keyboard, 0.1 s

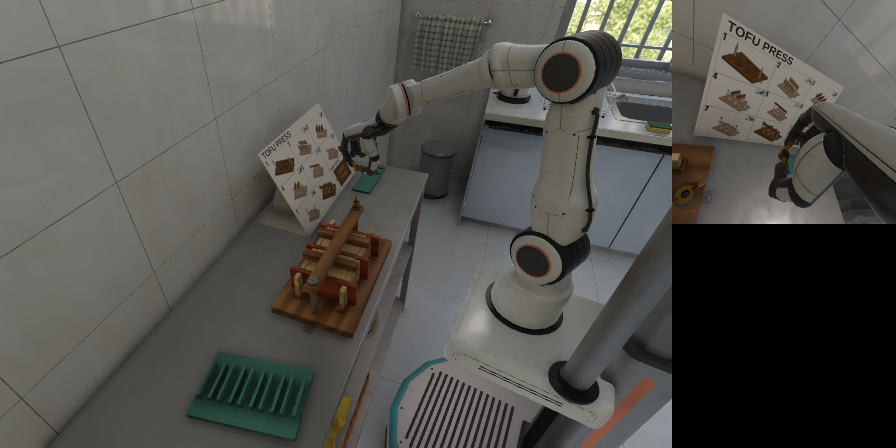R 68 623 1046, 0 100 0, -66 0 76, 19, tips 24 39 154, 24 95 156, 9 63 89, -15 60 80, -31 59 72. Base. Camera 799, 0 63 78, 100 0 0

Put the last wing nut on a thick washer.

> a5 s19 e2 x15
